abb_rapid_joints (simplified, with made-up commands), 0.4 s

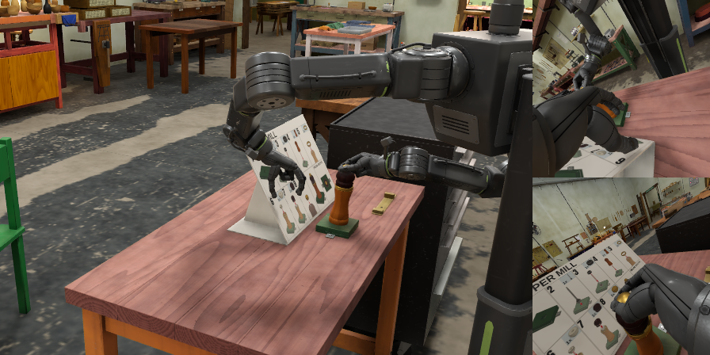R joints 1 9 -61 112 -53 -57 135, 402 104 177, 55 75 -38, 81 -59 1, 0, tips 15 30 102, 15 40 101, 5 39 51, -9 38 48, -18 35 43. L joints 89 66 -122 92 137 -66 -109, 384 300 152, -10 -8 -99, 38 92 -11, 50, tips 12 -8 105, 20 -70 105, 5 -71 105, -8 -34 56, -18 -33 51. Torso joints 874. Base. Camera -707 1139 690, 77 -54 -34, -57 -82 4
T_ROB_R: MoveAbsJ [0.8,8.6,-61.4,111.9,-53.0,-57.3,134.7], v10, fine, tool0;
T_ROB_R: g_MoveTo 0.0;
T_ROB_R: Set_thumb [15.0,30.3,102.1];
T_ROB_R: Set_index [15.0,40.0,101.3];
T_ROB_R: Set_middle [5.0,38.8,51.3];
T_ROB_R: Set_ring [-8.6,37.7,48.0];
T_ROB_R: Set_little [-18.4,35.4,43.0];
T_ROB_L: MoveAbsJ [89.1,66.0,-122.3,92.2,136.8,-66.4,-109.3], v10, fine, tool0;
T_ROB_L: g_MoveTo 49.7;
T_ROB_L: Set_thumb [12.5,-8.2,104.6];
T_ROB_L: Set_index [19.8,-70.5,105.4];
T_ROB_L: Set_middle [5.4,-70.6,105.1];
T_ROB_L: Set_ring [-8.3,-33.7,55.7];
T_ROB_L: Set_little [-18.0,-32.8,50.5];
Set_torso [874.3];
Set_base [0.0,0.0,0.0];

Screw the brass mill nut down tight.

T_ROB_R: MoveAbsJ [-2.8,-2.7,-62.5,103.4,-69.8,-71.9,144.1], v150, fine, tool0;
T_ROB_R: Set_thumb [18.3,63.6,82.4];
T_ROB_R: Set_index [20.1,18.5,86.6];
T_ROB_R: Set_middle [5.2,37.6,52.9];
T_ROB_R: Set_ring [-8.3,36.3,47.8];
T_ROB_R: Set_little [-18.1,35.4,43.1];
T_ROB_L: MoveAbsJ [89.2,66.0,-122.3,92.2,136.8,-66.4,-109.2], v10, fine, tool0;
T_ROB_L: g_MoveTo 50.2;
T_ROB_L: Set_thumb [12.7,-7.8,104.6];
T_ROB_L: Set_index [19.8,-69.8,105.5];
T_ROB_L: Set_middle [5.4,-70.7,105.0];
T_ROB_L: Set_ring [-8.4,-33.5,55.3];
T_ROB_L: Set_little [-17.8,-32.8,50.6];
